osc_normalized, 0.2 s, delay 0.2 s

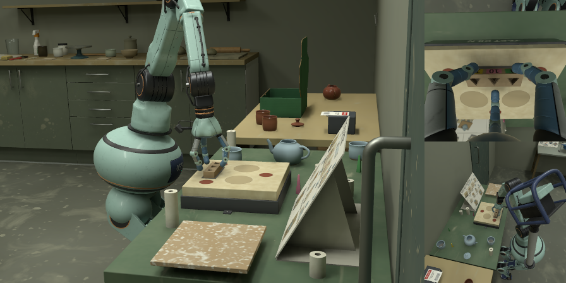R 241 -308 859, 7 0 -100, 52 85 4, 67, tips 0 -42 147, 36 21 147, -35 20 147. Base. Camera 681 -2031 1362, -24 94 -24, 97 24 -3

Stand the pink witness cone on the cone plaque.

[0.175, 0.014, 0.182, -0.022, -0.001, 0.149, 0.09, 0.000, 0.000, 0.000, 0.000, 0.000, 0.000, 0.000, 0.000, 0.000, 0.000, 0.000, 0.000]
